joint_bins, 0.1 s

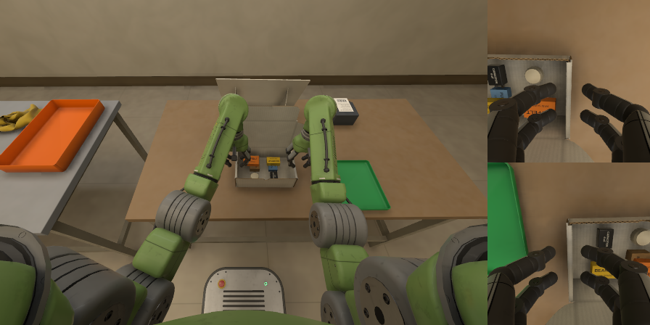R joints 2 -9 86 34 56 -143 -36, 526 -217 136, 0 0 -100, 1 100 0, 30, tips 19 -23 147, 18 23 147, -18 23 147, -18 -23 147. L joints -20 3 75 34 57 -144 -13, 529 31 137, 0 0 -100, 1 100 0, 30, tips 19 23 147, 18 -23 147, -18 -23 146, -18 23 146. Torso joints 698. Base. Head 0 55. Camera 106 0 733, 57 0 -82, 0 -100 0

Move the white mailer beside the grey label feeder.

128 126 115 137 119 140 119 60 128 128 128 128 128 128 128 128 128 128 128 128 128 124 116 139 117 141 120 61 128 128 128 128 128 128 128 128 128 128 128 128 128 128 128 128 128 128
